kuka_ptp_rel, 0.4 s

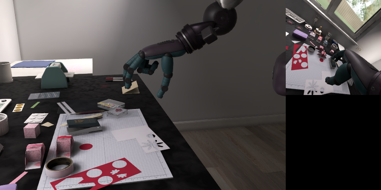R joints -44 27 -2 133 15 -35 -5, 407 291 163, 26 15 -95, 81 50 30, 66, tips 15 7 125, 24 89 126, 6 88 125, -10 40 66, -21 39 59. Torso joints 680. Camera 45 820 344, 55 -78 -30, -82 -57 0

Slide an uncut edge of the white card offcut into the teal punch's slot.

PTP_REL {A1 12.52, A2 7.10, A3 5.07, A4 -3.72, A5 -22.52, A6 3.71, A7 5.47}
GRIP(66.4)
SET_thumb({thumb_x -1.4, thumb_y -11.0, thumb_z -0.8})
SET_index({index_x 0.0, index_y 3.2, index_z -1.0})
SET_middle({middle_x 0.0, middle_y 4.4, middle_z 0.5})
SET_ring({ring_x -0.2, ring_y 0.0, ring_z 2.1})
SET_little({little_x -0.2, little_y 0.0, little_z 1.7})
